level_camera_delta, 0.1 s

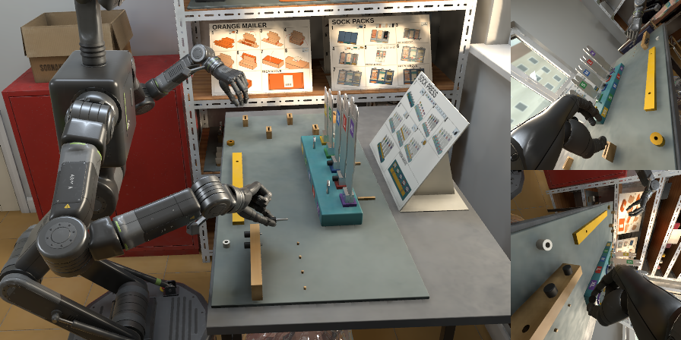R 10 715 1042, 74 67 6, -7 0 100, 4, tips 15 32 124, 16 58 125, 6 44 66, -9 41 59, -20 38 54. L -80 652 1675, 40 90 -19, -58 41 71, 27, tips 15 -26 125, 24 -68 125, 6 -68 126, -10 -40 66, -21 -39 60. Base. Camera 807, -2 48 87, 100 4 0

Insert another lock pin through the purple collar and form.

R535499537502501499496t500507498i501494498m500500500r500500500l500500499 L500500500500500500500t500501500i500499500m500500500r500500500l501501499 B500500500
